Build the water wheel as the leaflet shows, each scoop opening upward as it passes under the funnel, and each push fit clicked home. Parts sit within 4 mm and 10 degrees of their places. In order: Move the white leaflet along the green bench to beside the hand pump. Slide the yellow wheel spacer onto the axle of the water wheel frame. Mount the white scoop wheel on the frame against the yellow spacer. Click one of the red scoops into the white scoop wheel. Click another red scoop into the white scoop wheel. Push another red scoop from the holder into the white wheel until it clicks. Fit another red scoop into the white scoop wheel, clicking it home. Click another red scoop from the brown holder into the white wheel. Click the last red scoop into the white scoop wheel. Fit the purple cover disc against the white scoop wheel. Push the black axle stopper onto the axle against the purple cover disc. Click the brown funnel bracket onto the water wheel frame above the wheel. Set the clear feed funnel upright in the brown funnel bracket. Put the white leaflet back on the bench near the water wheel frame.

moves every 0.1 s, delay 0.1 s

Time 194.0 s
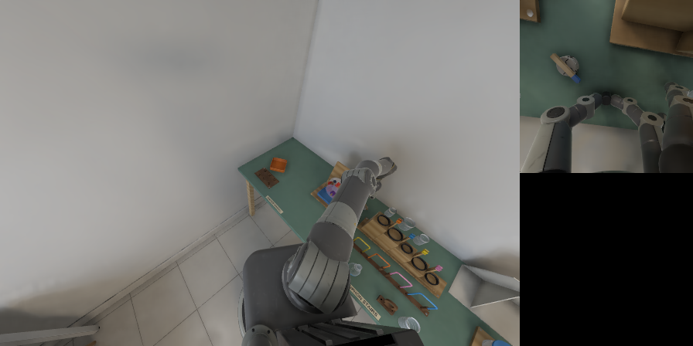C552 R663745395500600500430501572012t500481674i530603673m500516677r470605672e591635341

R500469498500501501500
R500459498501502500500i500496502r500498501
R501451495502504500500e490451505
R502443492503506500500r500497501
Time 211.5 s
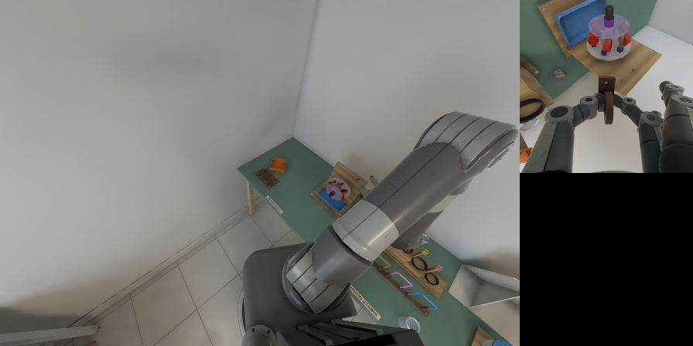C552 R633688357522550584468423555007t500486674i530598675m500516678r470595675e592558309

R471504521517528506500
R471506517518527503500
R473508512518524501500
R475509507518520498500e488550548
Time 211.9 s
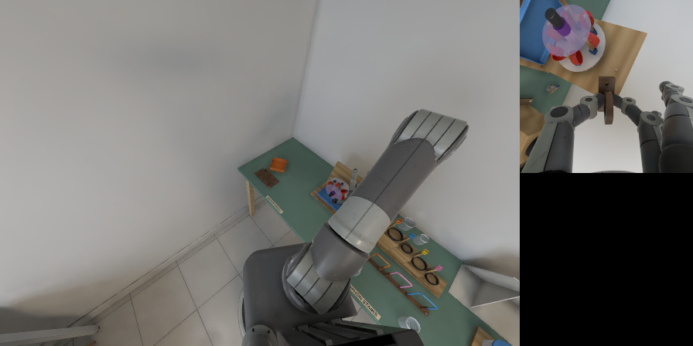C552 R622688366551534579497409541007t500486674i530598675m500516678r470595675e589567322

R478509504518517496500e479555550
R480510503518515494500e469558550
R483511502519513493500e461559547
R489510501516509494500e463548535
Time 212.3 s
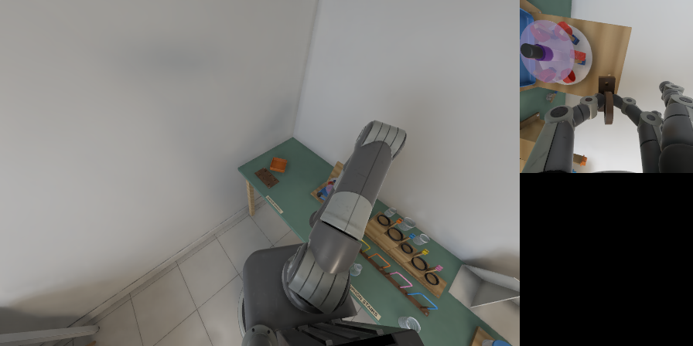C552 R613691369572511569502401515007t500486674i530598675m500516678r470595675e581588342

R495507501511506495500
R499503501507503496500
R501501501
R501501501501501499500
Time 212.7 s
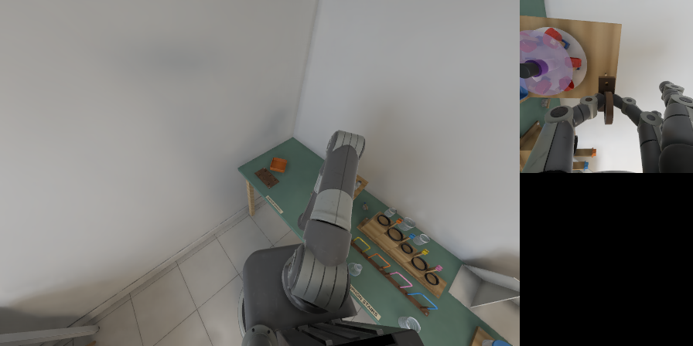C552 R610694369578493562495400496007t500486674i530598675m500516678r470595675e568604353

hold
hold
hold
hold
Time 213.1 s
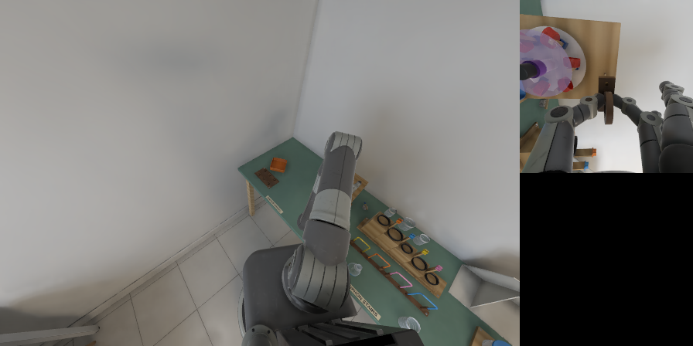C552 R611694369578493562494400496007t500486674i530598675m500516678r470595675e568604353

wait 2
R506499505
R513499510
R516499511501500500500
R515500511
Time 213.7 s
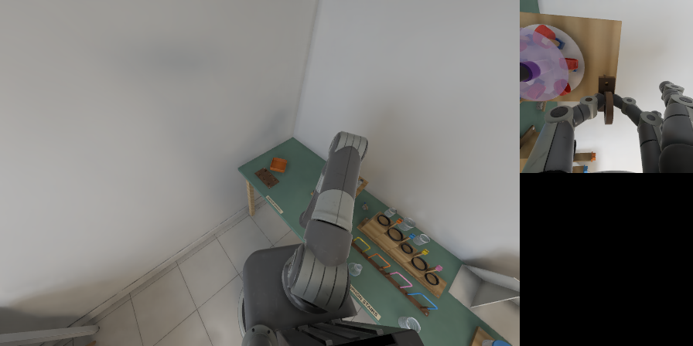C552 R615693373579492561494400495007t500486674i530598675m500516678r470595675e573603351

R513500512
R512500510
R510499508
R508499506
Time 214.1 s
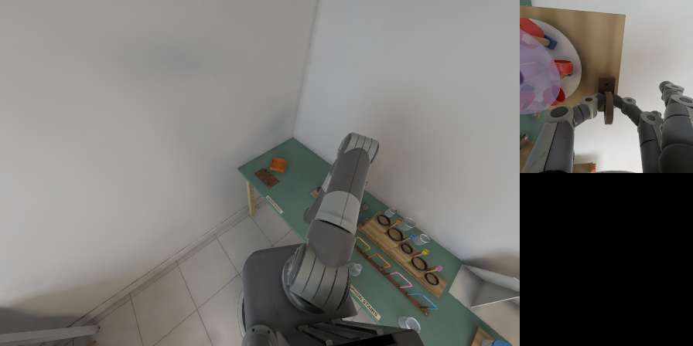C552 R620693377579492561494400495007t500486674i530598675m500516678r470595675e579602348

R506500504
R505500504
hold
hold
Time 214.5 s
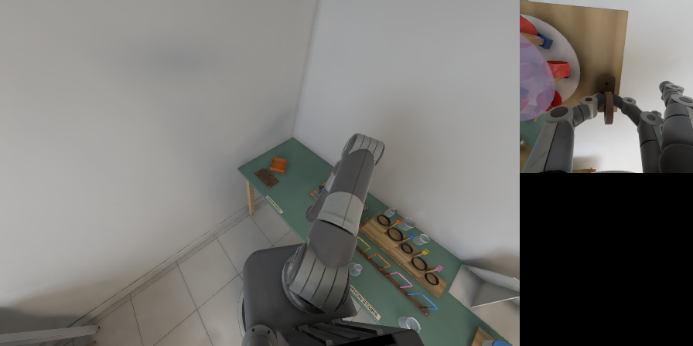C552 R622693379579492561494400495007t500486674i530598675m500516678r470595675e581601346

hold
R502499502e499500500
R505499504e499499500
R507499505e504500497
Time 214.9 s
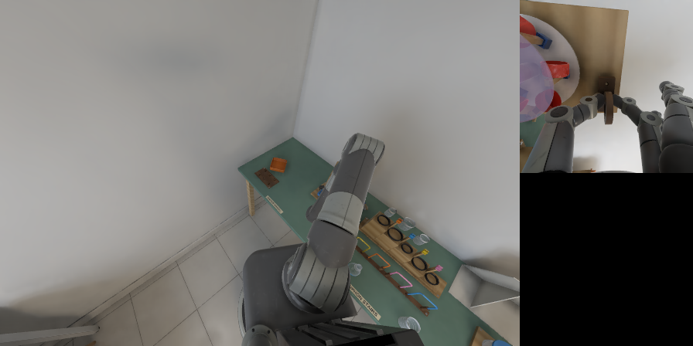C552 R623693379579492561494400495007t500486674i530598675m500516678r470595675e581601346

R508499506
R510499508
R511499509e511500493
R511499509e516500490
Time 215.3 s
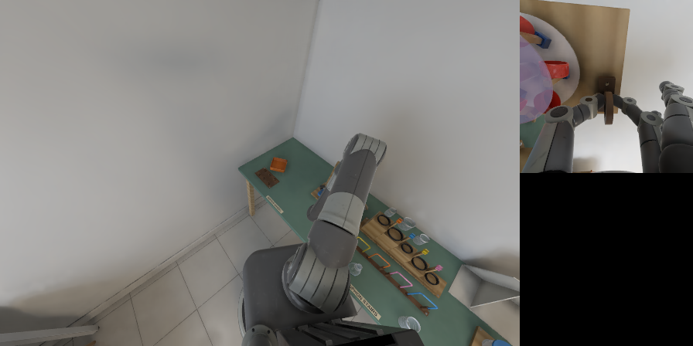C552 R625693380579492561494400495007t500486674i530598675m500516678r470595675e583601346

Re515499490
R512499509
R511499509
R506499505
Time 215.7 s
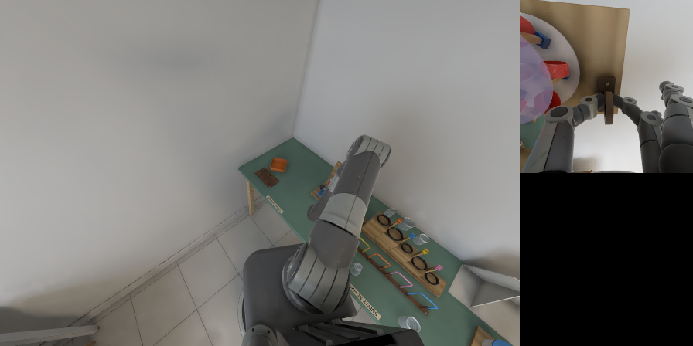C552 R625693380579492561494400495007t500486674i530598675m500517678r470595675e586602345

R502499502
R500499500
R499499499
R498499500
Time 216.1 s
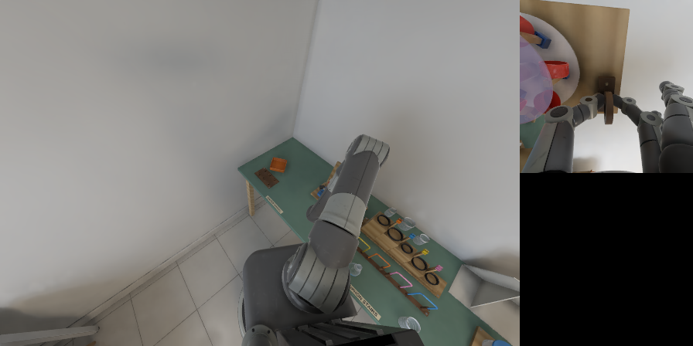C552 R623693379579492561494400495007t500486674i530598675m500516678r470595675e584602345

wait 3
R499499501r500500501
Rt500521489i500506496m500461477r500507497
Rt500506497i500518488m500483492r500516491
Rt500494501i500519488m500501499r500522487
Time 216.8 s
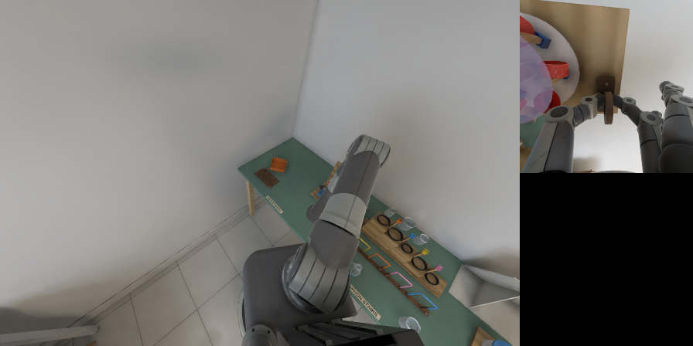C552 R623693379579492561494400495007t500486674i530601674m500516678r470599674e584601344

Rt500493502i500516489m500503500r500519487
R500500500t500492502i500511491m500504500r500514489
R500500499t500491502i500508493m500506500r500506495
R495500495t500488501m500507500r500508493
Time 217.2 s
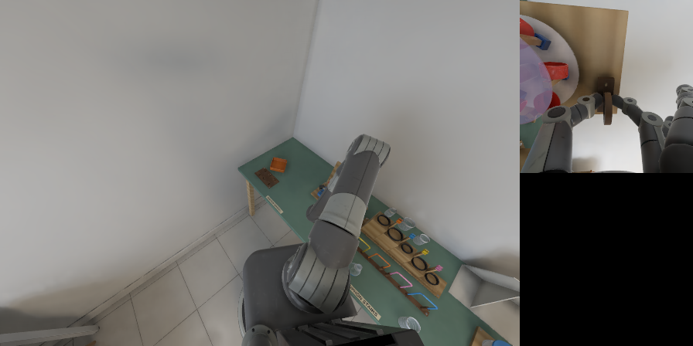C552 R623693379579492561494400495016t500479676i530620660m500518678r470619662e584601344

R489500491t500492500r500505496
R480500485t500498500r500503497
R473500481t500498500m500504500
R471501483499499499500
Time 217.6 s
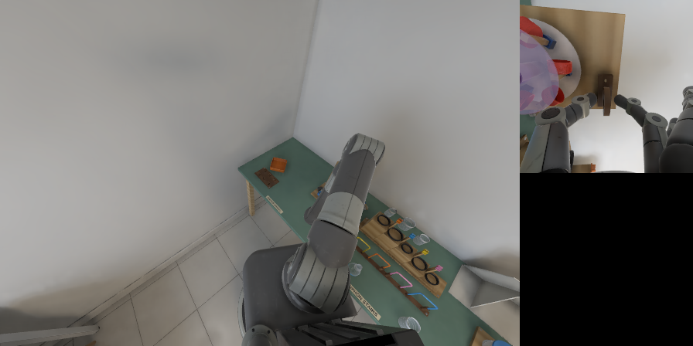C552 R617693374578492562494400495030t500471676i530624657m500524678r470624658e577602349

R472502491498497499500t500497500m500504500e468507516
R475503504497495499500t500491500m500510500
R478503515495492499500t500497500m500504500
R480504520494491499500t500490500m500510500
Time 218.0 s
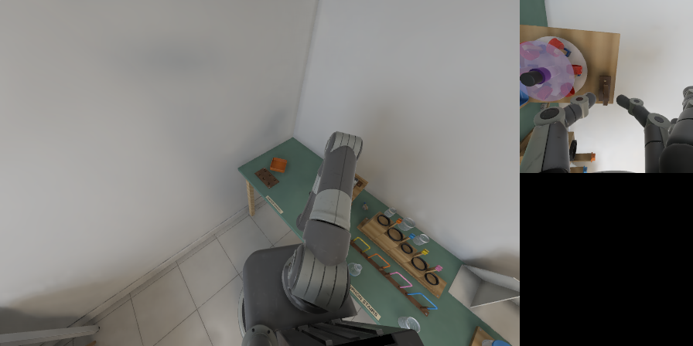C552 R605694373574494567494400498042t500466676i530624657m500532678r470625657e567604353

R480504521494490499500t500497500m500503500
R477505521494489499500t500489500m500510500
R474505521494489500500t500486500m500513500e492494501
R472506520493488499500
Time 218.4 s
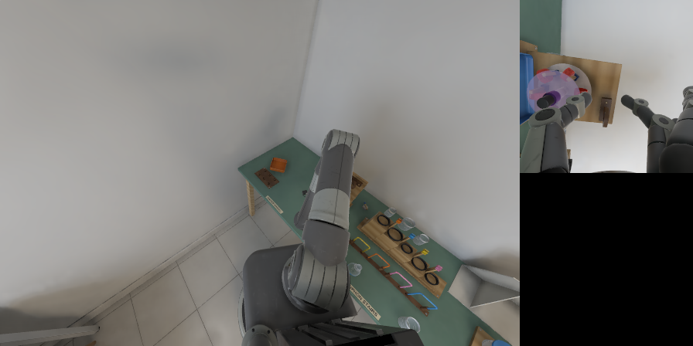C552 R595697383563500578492401507057t500459676i530624657m500540678r470625657e564602354

R469506521492486498500
R466507521492485498500
R463508520491485498500e493490500
R459509518490484498500
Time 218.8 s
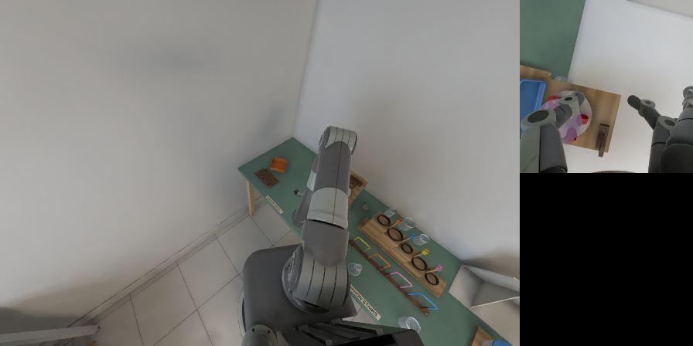C552 R581700392546508588486402516077t500449676i530624657m500549678r470625657e561598354

R455509517490482497500
R451511515490481496500e490491500
R447513512489480495500e488491500
R442513508488478495500e487487499
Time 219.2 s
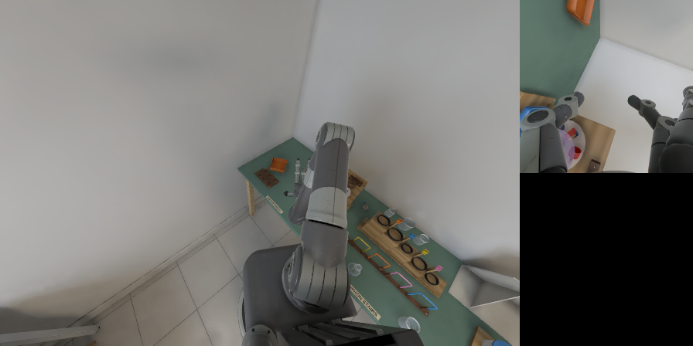C552 R559705399522520595475407526077t500449676i530624657m500549678r470625657e556595354

R439514504487476494500e484485499
R435516498487474492500e481485499
R432517492487472491500e480484498
R432517484486471490500e477482497
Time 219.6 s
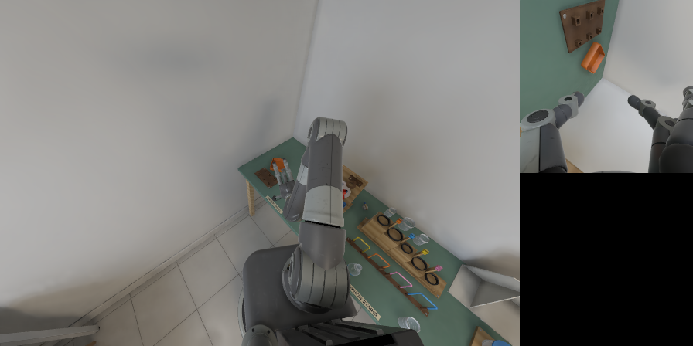C552 R535711401495535594457415529077t500449676i530624657m500549678r470625657e550590354

R434516478486471489500e474481496
R436517471487469487500e472481495
R440518465487468486500e469481493
R445517459487467485500
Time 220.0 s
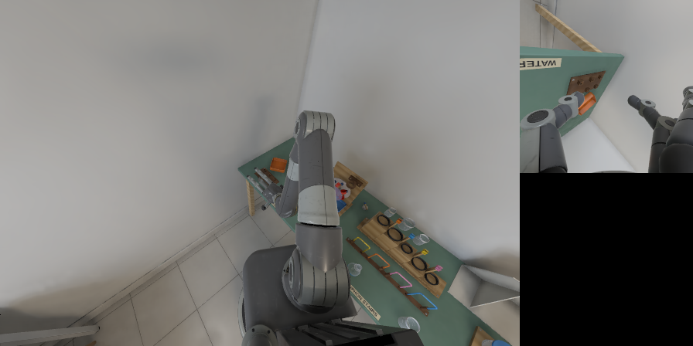C552 R502720389462558572428432517077t500449676i530624657m500549678r470625657e534582352

R451515454488466484500
R460513451490466482500
R467511450491466481500
R475509451492466481500
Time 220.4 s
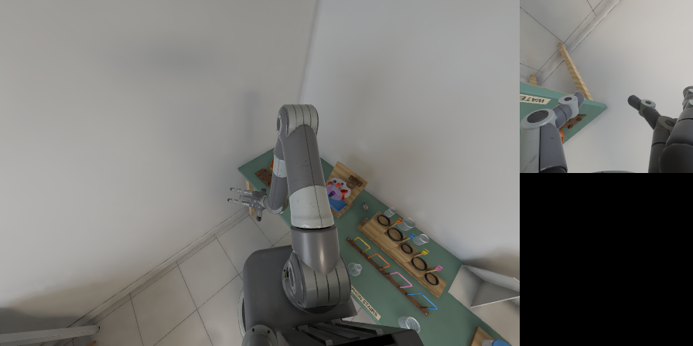C552 R482727368452578539413454484077t500449676i530624657m500549678r470625657e518574347

R483506453494466480500
R490503457495466479500
R495501461497466479500
R500497468499467479500
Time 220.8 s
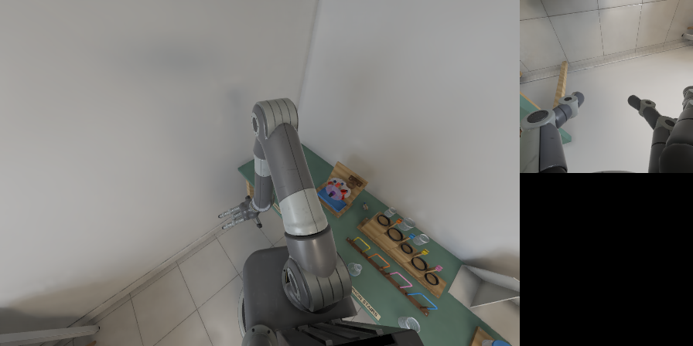C552 R475730347465593511421477442077t500449676i530624657m500549678r470625657e503566337

R504493474500467478500
R506488482502467477500
R507484489504468477500
R506479495506468477500
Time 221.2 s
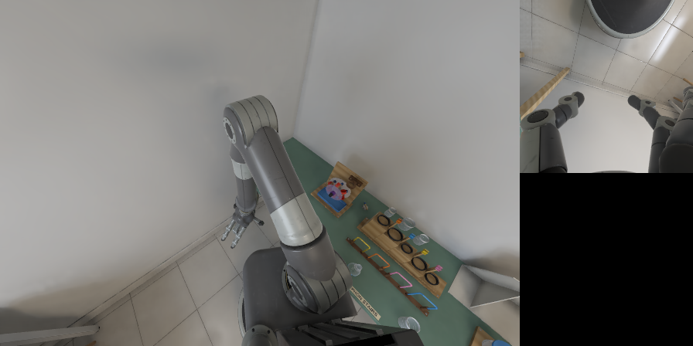C552 R478727337494600503456500410077t500449676i530624657m500549678r470625657e489559322

R503475501508468478500
R499470507510469478500
R494465511512469478500
R488459515514470478500
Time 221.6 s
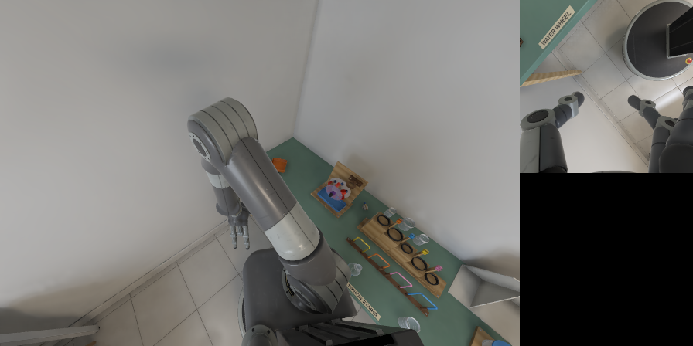C552 R480715338521596519506519402077t500449676i530624657m500549678r470625657e480552304

R483454517515471479500
R477451516516472481500
R473450514517474482500
R471451511518478484500
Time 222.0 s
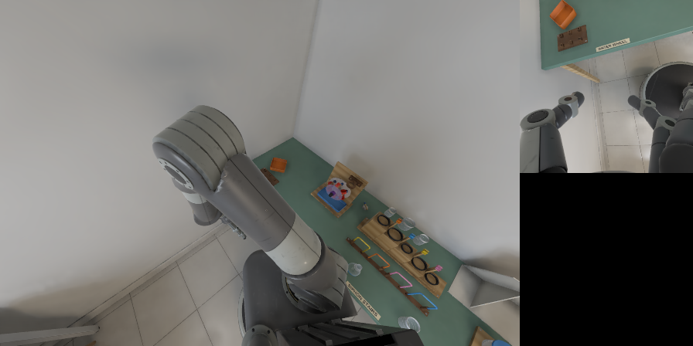C552 R473697345531582547549529418077t500449676i530624657m500549678r470625657e478547291

R471453508517481487500
R474459505514484490500
R478467503511487492500
R485478502508492495500
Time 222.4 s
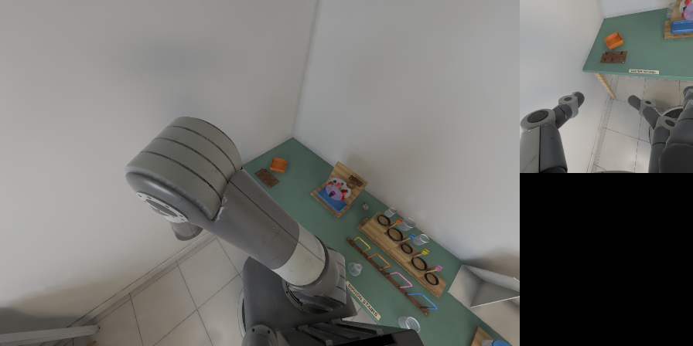C552 R460674349526561575578532446077t500449676i530624657m500549678r470625657e479543277

R490487501506495497500
R495494501
R499498500
hold
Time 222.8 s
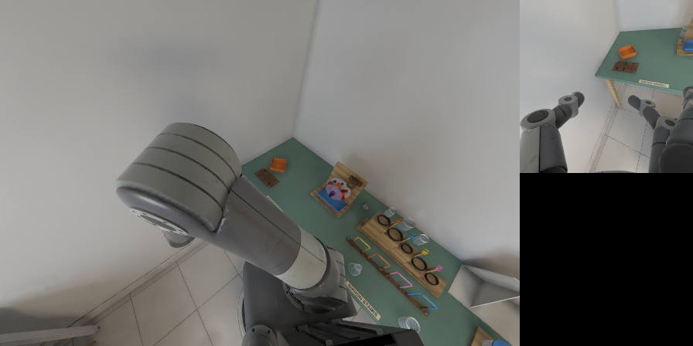C552 R456669350524555580583532454077t500449676i530624657m500549678r470625657e479542276

hold
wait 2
R500500500 B497500502
B488500511
B475499524
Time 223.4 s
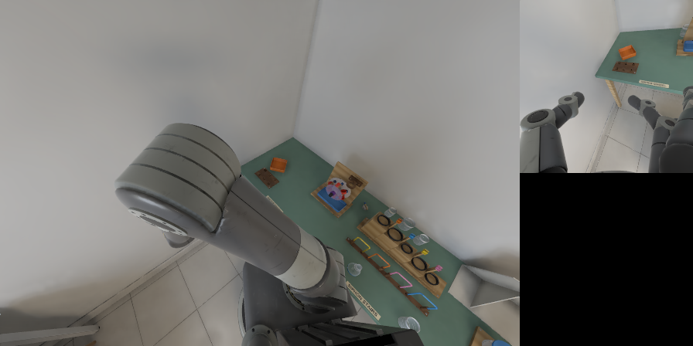C552 R456669349524555580583532454077t500449676i530624657m500549678r470625657e479542273

R499498496 B463499536
R499498495 B453498545
B445497553
B441497558
